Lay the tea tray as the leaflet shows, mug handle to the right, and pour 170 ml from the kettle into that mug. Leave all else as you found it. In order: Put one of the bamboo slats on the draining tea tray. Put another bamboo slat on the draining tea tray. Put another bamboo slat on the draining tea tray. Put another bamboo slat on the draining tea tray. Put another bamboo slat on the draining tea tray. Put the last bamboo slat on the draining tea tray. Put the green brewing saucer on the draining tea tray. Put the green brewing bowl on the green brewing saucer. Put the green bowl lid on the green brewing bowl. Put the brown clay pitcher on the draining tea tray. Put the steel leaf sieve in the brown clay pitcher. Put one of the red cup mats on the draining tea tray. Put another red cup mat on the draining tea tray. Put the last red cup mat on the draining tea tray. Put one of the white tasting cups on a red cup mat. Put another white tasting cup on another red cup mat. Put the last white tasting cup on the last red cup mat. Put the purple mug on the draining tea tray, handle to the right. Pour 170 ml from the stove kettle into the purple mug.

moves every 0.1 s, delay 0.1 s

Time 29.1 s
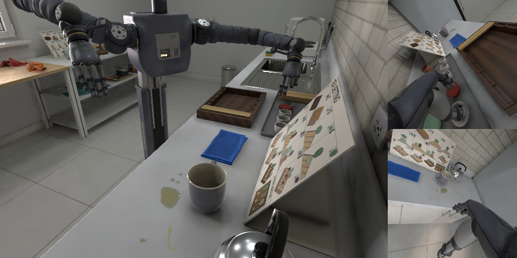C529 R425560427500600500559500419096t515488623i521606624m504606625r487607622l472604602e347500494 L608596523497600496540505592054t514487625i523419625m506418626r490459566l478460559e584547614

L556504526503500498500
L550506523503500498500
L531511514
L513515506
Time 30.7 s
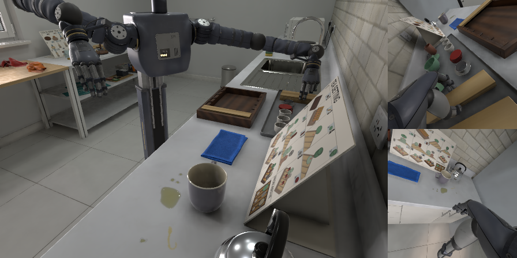C529 R425561427500600500559500419096t515488623i521606624m504606625r487607622l472604602e347500494 L636607535500600500540500592039t515480625i524426626m506426625r490459565l478460559e586553602

Lt502481495r500500497
Lt502480495i499511498m499511497r500500497l501500498
L500499500l501500498
L500493500r500500497l500500498
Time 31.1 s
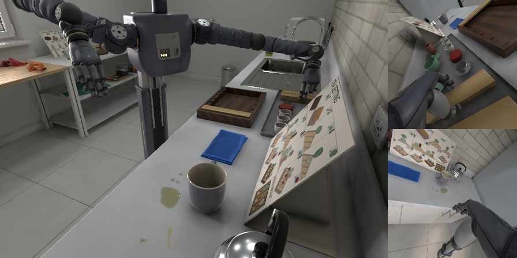C529 R425561427500600500559500419096t515488623i521606624m504606625r487607622l472604602e347500494 L636607535500600500540500592037t515478624i523427625m507427625r490460562l479460556e586553602

L497485499l500500498
L484479494499500500500r500499497l500500498
L469478489e497488522
L455484484498500501500l500499498e495488525
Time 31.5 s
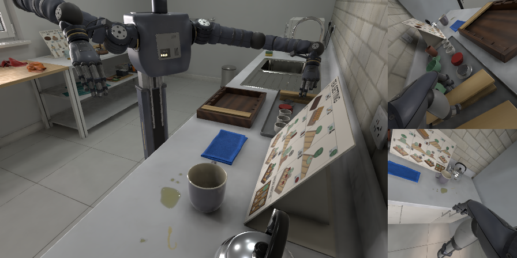C529 R425561427500600500559500419096t515488623i521606624m504606625r487607622l472604602e347500494 L633602534500600500540500592037t516479624i523427625m506427625r490459559l479460553e586551605

L445492481497500502500t501480495r499499498
L441498479497500502500
L441499479497500502500
L441498478497500502500r500498499l500499499
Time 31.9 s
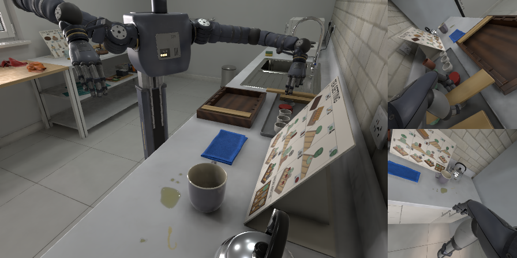C529 R425560427500600500559500419096t515488623i521606624m504606625r487607622l472604602e347500494 L611598526499600497540504592037t515479624i523427625m506427625r490458556l479459551e583547615

L440497478497500502500
L440498479497500502500
L441498479496500502500
L441498479496500502500
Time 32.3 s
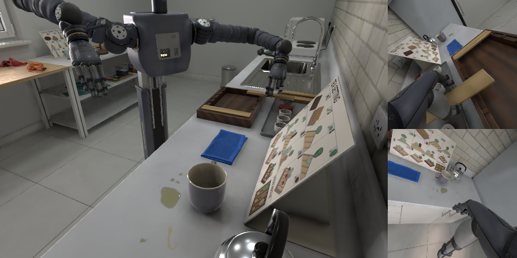C529 R425561427500600500559500419096t515488623i521606624m504606625r487607622l472604602e347500494 L585597516496600493540508591037t515479624i523427625m506427625r490457556l478458551e582547617

L441498479497500502500e505504486
L441498479497500502500e506506480
L442497479497500501500
L446500481497500501500
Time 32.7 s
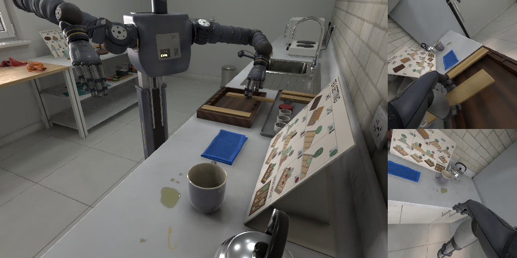C529 R425561427500600500559500419096t515488623i521606624m504606625r487607622l472604602e347500494 L559596506494599488540514591037t515479624i523427625m506427625r490457556l478458551e584549611

L454503483498500502500
L471509490
L488513496
L497510499
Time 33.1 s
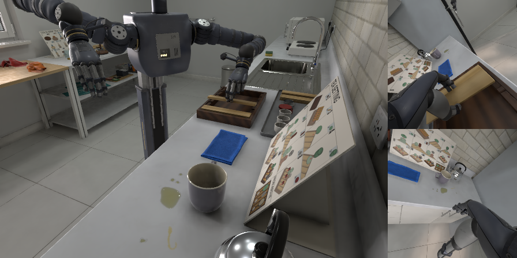C529 R425561427500600500559500419096t515488623i521606624m504606625r487607622l472604602e347500494 L540598498493599485540516590037t515479624i523427625m506427625r490457556l478458551e586556600

L500503500499500500500
hold
hold
L500504500
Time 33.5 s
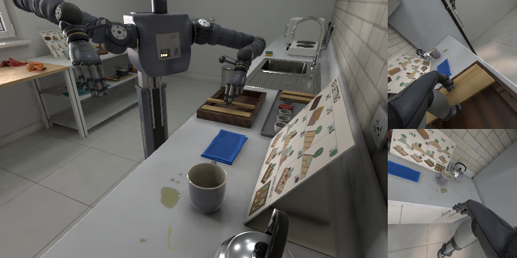C529 R425560427500600500559500419096t515488623i521606624m504606625r487607622l472604602e347500494 L539600498493598484540517590037t515479624i523427625m506427625r490457556l478458551e586557600

L500508500500501499500
L499508500
L499506501
L498504501
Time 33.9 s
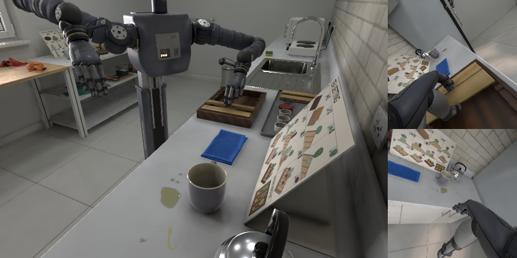C529 R425561427500600500559500419096t515488623i521606624m504606625r487607622l472604602e347500494 L539603498493599485540517590037t515479624i523427625m506427625r490457556l478458551e586558599

L497502502
L499500502
L501500503
L502500504
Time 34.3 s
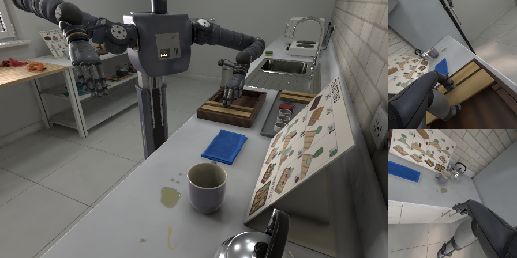C529 R425561427500600500559500419096t515488623i521606624m504606625r487607622l472604602e347500494 L538604499493599484541517590037t515479624i523427625m506427625r490457556l478458551e585559600

L502500503t500485497i499508499m500508499
Lt500495499i500503499m500503499
L501500500t500501500i500499500m500500499
Lt500502500i500498500m500498499
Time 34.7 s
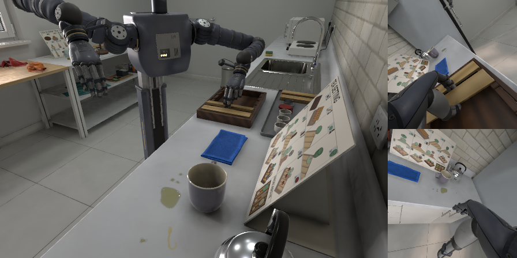C529 R425561427500600500559500419096t515488623i521606624m504606625r487607622l472604602e347500494 L539604500493599484541517590037t515479624i523426625m506426626r490457556l478458551e585558601

Lt500503500i500497500m500497500
Lt500503500
hold
Lt500502500r500501502l500501501
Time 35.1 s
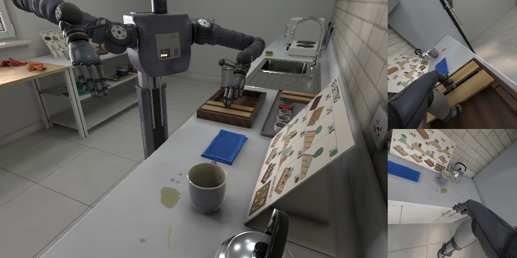C529 R425561427500600500559500419096t515488623i521606624m504606625r487607622l472604602e347500494 L539604500493599484541517590044t515482624i523423625m506423625r490457556l478458551e585558601

Lr500502506l501502505
L500499500t500505500i500496500m500496500r500502504l500501504
L501492501r500502506l501501506
L506485503r500501505
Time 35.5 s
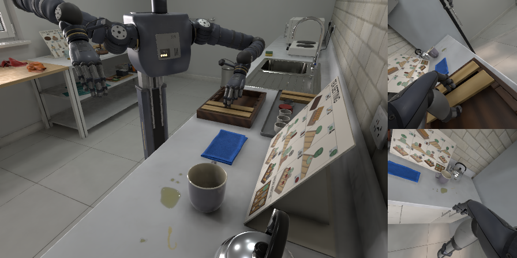C529 R425561427500600500559500419096t515488623i521606624m504606625r487607622l472604602e347500494 L539604500493599484540517590047t515484624i524422625m506422625r490459560l478460554e585558601

L524487511r500501505l501501504
L543494520502500499500r500500502l500500502
L555498527503500499500r500500501
L559499529503500499500
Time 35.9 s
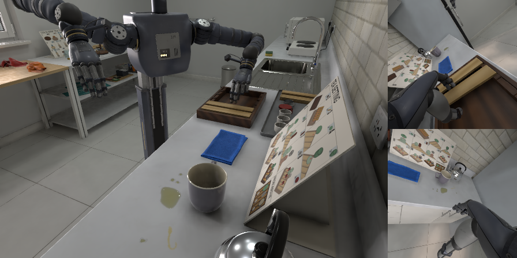C529 R425561427500600500559500419096t515488623i521606624m504606625r487607622l472604602e347500494 L549599504494599486541516590054t515488624i524419625m506419625r490460565l479461559e585552609

L561500529503500499500
L561501529503500499500
L560500528503500499500
L560500528503500499500
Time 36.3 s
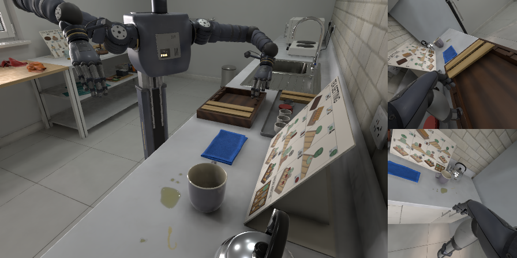C529 R425561427500600500559500419096t515488623i521606624m504606625r487607622l472604602e347500494 L575599518495599490540511591054t515488624i524419625m506419625r490460566l478461559e581545621

L561500529503500498500
L561501529503500498500
L561501529503500498500
L560501529503500499500
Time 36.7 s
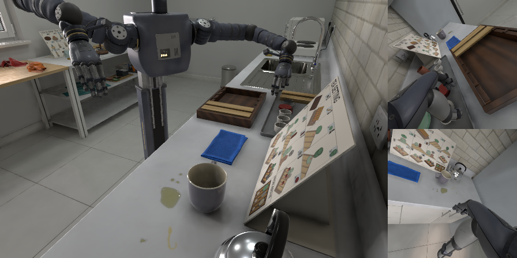C529 R425560427500600500559500419096t515488623i521606624m504606625r487607622l472604602e347500494 L602599531497600494540507591054t515488624i524419625m506419625r490460566l478461559e580543624

L561500528503500499500e507506483
L560501528503500498500e510506476
L558502526503500498500
L550505523503500498500
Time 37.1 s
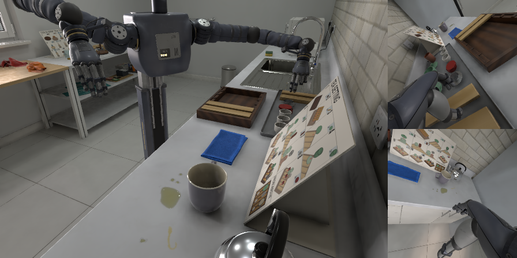C529 R425560427500600500559500419096t515488623i521606624m504606625r487607622l472604602e347500494 L628599544498600497540503591054t515488624i524419625m506419625r490460566l478461559e583546617

L532511515
L514515507502500499500
L504510502
hold
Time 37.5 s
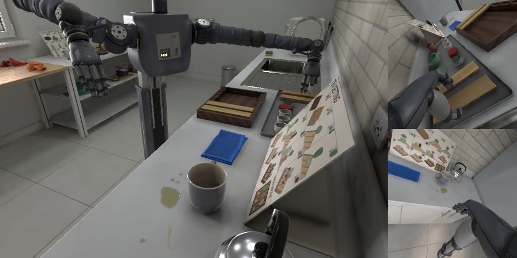C529 R425561427500600500559500419096t515488623i521606624m504606625r487607622l472604602e347500494 L643603552499600499540501591054t515488624i524419625m506419625r490460566l478461559e586550605

hold
hold
L501506500
L500513500t500495500i500504500m500504500
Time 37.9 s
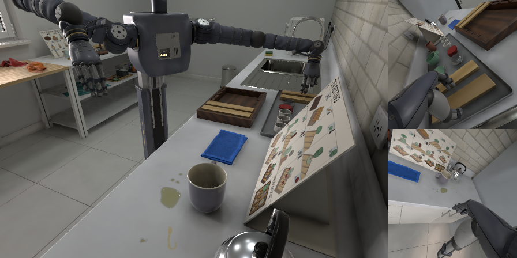C529 R425561427500600500559500419096t515488623i521606624m504606625r487607622l472604602e347500494 L643604552500600500541500591054t515488624i524419625m506419625r490460566l478461559e586550605

L500514499t500488500i500512500m500512500
L500511499t500488500i500512500
L500506500t500497500i500501500m500501500
Lt501491499i500501500m500501499r500500498l500500499
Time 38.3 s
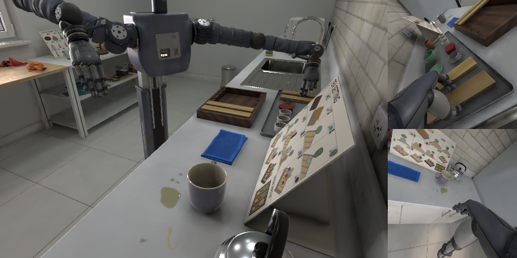C529 R425560427500600500559500419096t515488623i521606624m504606625r487607622l472604602e347500494 L643609551500600500540500591038t515481624i524427625m506427625r490460566l478461559e586552604

Lt502482496i499505498m500505497r500500497l501500497
L500501500t502480495i499509498m500509497
Lt502479495i499512498m500511497r500500497l501499497
Lt501480495r500500497
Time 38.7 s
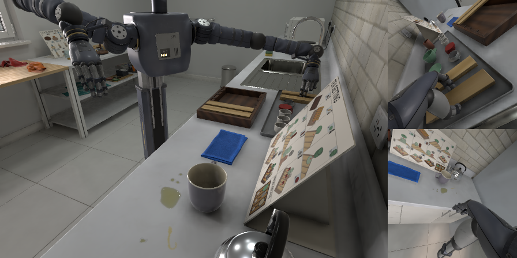C529 R425560427500600500559500419096t515488623i521606624m504606625r487607622l472604602e347500494 L643610552500600500540500591037t515478624i524426625m506426625r490460563l479461557e586552604

L500499500l500500498
L500493500r500500497l500500498
L497485499
L484479494499500500500t502480495r500499497l500499498
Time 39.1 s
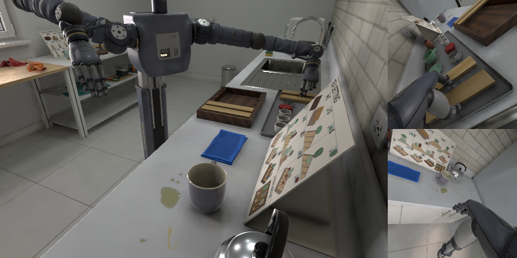C529 R425561427500600500559500419096t515488623i521606624m504606625r487607622l472604602e347500494 L643609552500600500540500591037t515478624i524427625m507427625r490460560l479460554e586552604

L468477487
L453483482498500501500
L443491478497500502500r499499499l500499498
L439496477497500502500
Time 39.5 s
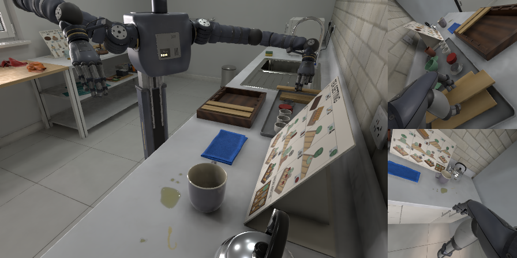C529 R425560427500600500559500419096t515488623i521606624m504606625r487607622l472604602e347500494 L631601546500600499541501591037t515478624i524427625m507427625r490459557l479459552e583547616

L440497476496500502500
L440496476496500502500r500498499
L440496477497500502500
L440496477497500502500
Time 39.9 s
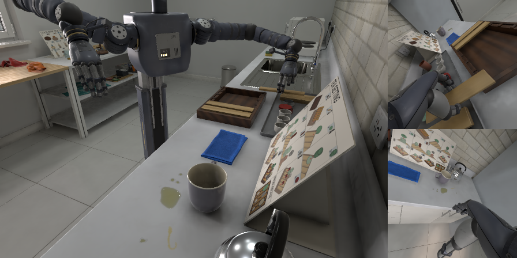C529 R425561427500600500559500419096t515488623i521606624m504606625r487607622l472604602e347500494 L604599536497600494541506591037t515478624i524427625m507427625r490458556l478458551e579542626

L440497476496500502500
L440496476496500502500
L440496477497500502500
L440496477497500502500
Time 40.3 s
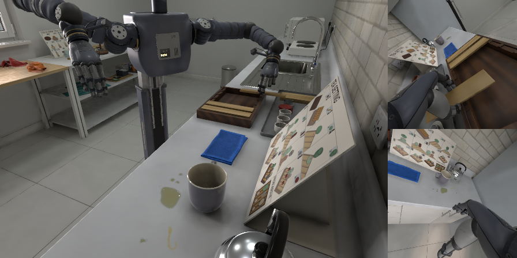C529 R425561427500600500559500419096t515488623i521606624m504606625r487607622l472604602e347500494 L578597525495599490540511591037t515478624i524427625m507427625r490457556l478458551e578541627

L441497477497500502500e509509483
L445499478497500502500e510510478
L453501481e509515477
L470508489499500501500
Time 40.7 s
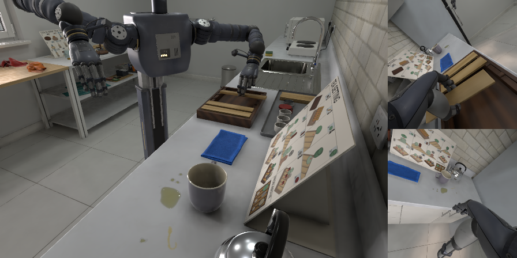C529 R425561427500600500559500419096t515488623i521606624m504606625r487607622l472604602e347500494 L553596514493599486540516590037t515478624i524427625m507427625r490457556l478458551e581545620

L487513495
L497510499
hold
hold
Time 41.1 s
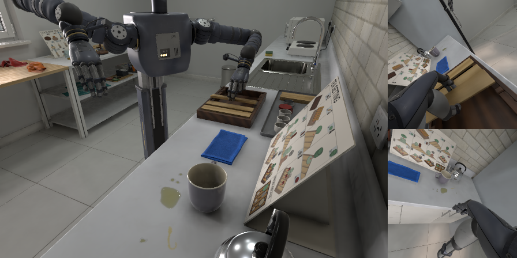C529 R425561427500600500559500419096t515488623i521606624m504606625r487607622l472604602e347500494 L545600511493599485540517590037t515478624i524427625m507427625r490457556l478458551e583550615

hold
L500504500500499501500
L500508500
L500508500
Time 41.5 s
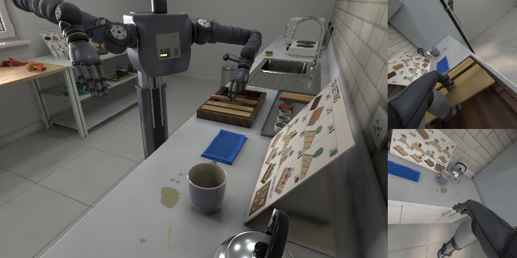C529 R425561427500600500559500419096t515488623i521606624m504606625r487607622l472604602e347500494 L545601511492598485539517590037t515478624i524427625m507427625r490457556l478458551e583550615

L499505500
L498503501
L497502502
L498501503
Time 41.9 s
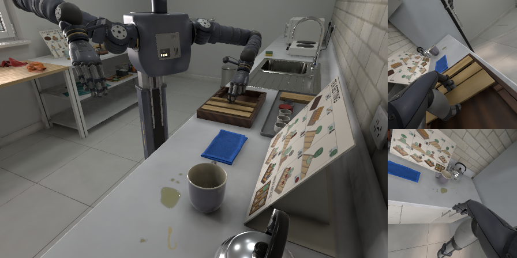C529 R425561427500600500559500419096t515488623i521606624m504606625r487607622l472604602e347500494 L544604511492598485539517590037t515478624i524427625m507427625r490457556l478458551e583551615

L501501503
L502501504
Lt502485496i499509498m499508498
L501500502t501495499i500503499m500503499
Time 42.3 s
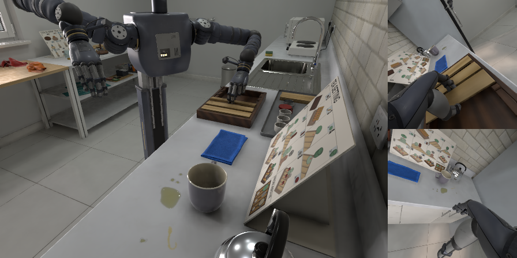C529 R425561427500600500559500419096t515488623i521606624m504606625r487607622l472604602e347500494 L544604512492598485539517590037t515478624i524427625m507426625r490457556l478458551e582551616

L501500500t500501500i500499500m500499500
Lt500502500i500498500m500498500
Lt500503500i500497500m500497500
Lt500503500i500497500
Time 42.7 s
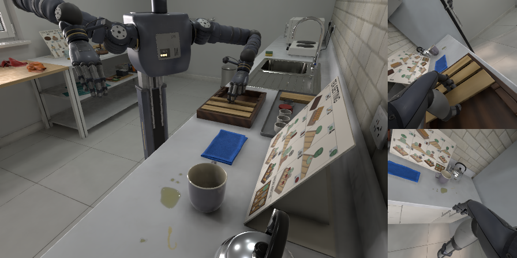C529 R425561427500600500559500419096t515488623i521606624m504606625r487607622l472604602e347500494 L544604512492598485539517590040t515480624i524425625m507424625r490457556l478458551e582550616

Lm500498500
Lt500502500m500499500r500502503l500502504
Lt500502500r500501503l500501503
L500499500t500505500i500497500m500497500r500502506l501502506
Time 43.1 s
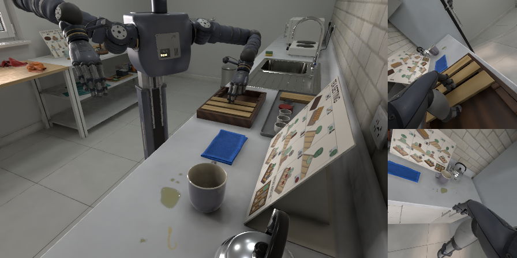C529 R425561427500600500559500419096t515488623i521606624m504606625r487607622l472604602e347500494 L545604512492598485539517590046t515483624i524422625m506422625r490457557l478459551e582550616

L500492500r500501503l501501503
L505486501r500500502l500500502
L522488505501500499500r500500502l500500502
L541493509502500499500l501501502
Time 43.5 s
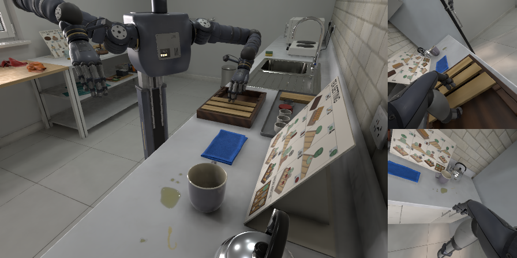C529 R425561427500600500559500419096t515488623i521606624m504606625r487607622l472604602e347500494 L545601513492598485539517590053t515487624i524419625m507419625r490459561l478461556e582549617

L554497513503500499500r500500502l501501503
L560499514503500499500r500500502
L562500514503500498500r500500502
L562501514503500498500
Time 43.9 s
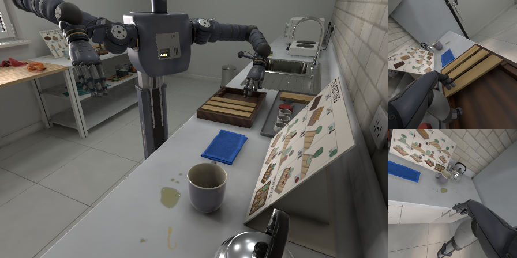C529 R425560427500600500559500419096t515488623i521606624m504606625r487607622l472604602e347500494 L567599518494599488539513591053t515488624i524419625m507419625r490459564l479461559e580544623

L562500514503500498500r500501501
L562500514503500498500
L562500514503500498500
L562501514504501498500
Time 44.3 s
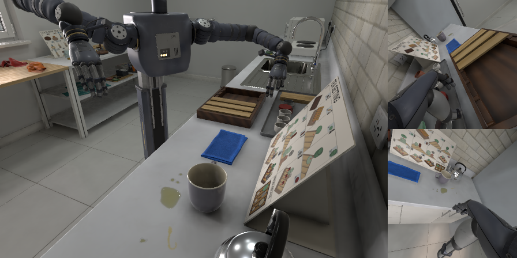C529 R425561427500600500559500419096t515488623i521606624m504606625r487607622l472604602e347500494 L594599525496600492539509591053t515488624i524419625m507419625r490460566l479461560e580545622

L562500514504500498500e509507477
L561501514504500497500
L557502513503500497500
L549506511503500498500
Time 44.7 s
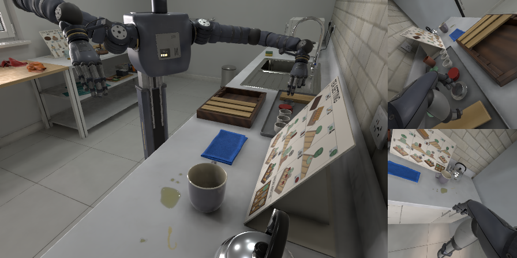C529 R425561427500600500559500419096t515488623i521606624m504606625r487607622l472604602e347500494 L621599532498600497540503591053t515488624i524419625m507419625r490460566l479461560e584548613

L531511507
L513514502
L504510501
hold
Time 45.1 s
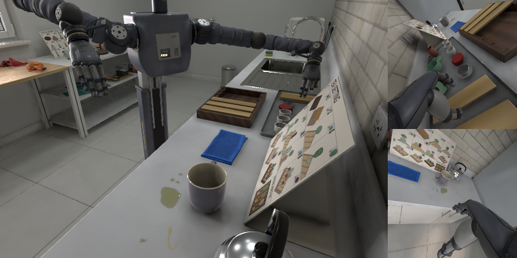C529 R425561427500600500559500419096t515488623i521606624m504606625r487607622l472604602e347500494 L635603535499600500541501591053t515488624i524419625m506419625r490460566l479461560e586552602

hold
hold
L500507499
L500513500t500495500i500504500m500504500
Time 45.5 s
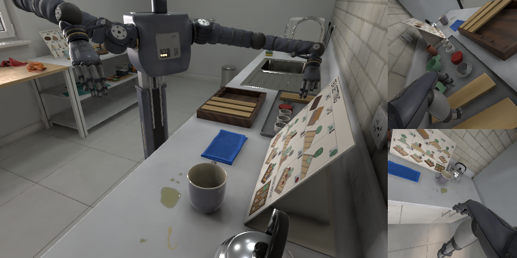C529 R425560427500600500559500419096t515488623i521606624m504606625r487607622l472604602e347500494 L636604535500600500540500591053t515488624i524419625m506419625r490460566l479461560e586552602

L500513500t500487500i500512500m500512500
L500511500i500512500
Lt500497500i499502500m500501500
Lt501491499i499502499m500502499r500500498l500499498
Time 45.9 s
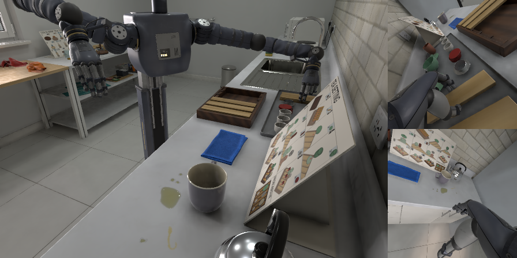C529 R425560427500600500559500419096t515488623i521606624m504606625r487607622l472604602e347500494 L636609535500600500540500592038t515480624i524427626m507427625r490460566l479461560e586554601

L500502500t502482496i499506498m499506497r500500497l501500497
Lt502479495i499509498m499509497r500500497l501500497
L500501500t502479495i499511498m499510497r500500497l501499497
Lr500500497l501500497
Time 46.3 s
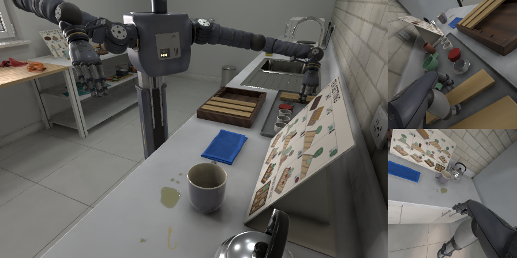C529 R425560427500600500559500419096t515488623i521606624m504606625r487607622l472604602e347500494 L636610535500600500540500592037t515479624i524427625m506427625r490460563l479461557e586554601

L500499500r500500497l500500498
L500494500i499511498r500500497l500500498
L498486500
L485478498499500500500
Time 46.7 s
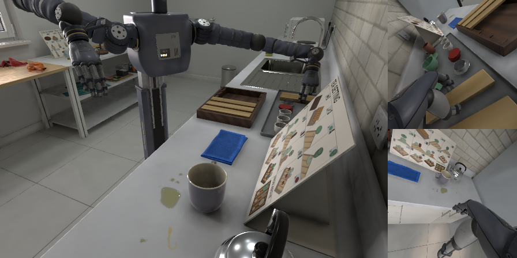C529 R425561427500600500559500419096t515488623i521606624m504606625r487607622l472604602e347500494 L636609535500600500540500591037t515479624i524427625m506427625r490460560l479461554e586554602

L470476497498500501500t502479495r500499498l500499498
L454483496498500501500e492484536
L444491494497500502500
L439495493496500502500m500510498r499499499l500499499
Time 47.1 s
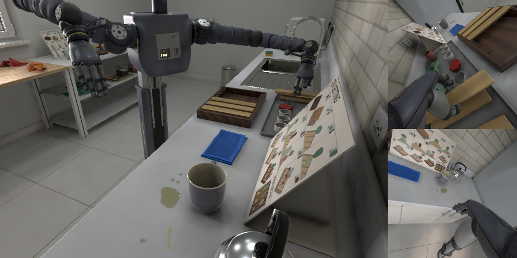C529 R425561427500600500559500419096t515488623i521606624m504606625r487607622l472604602e347500494 L624601533500600498540502591037t515479624i524427625m506427625r490459557l479460552e584549612

L439496493496500502500
L439496493497500502500
L439495493497500502500r500498499l500499500
L439495493496500502500
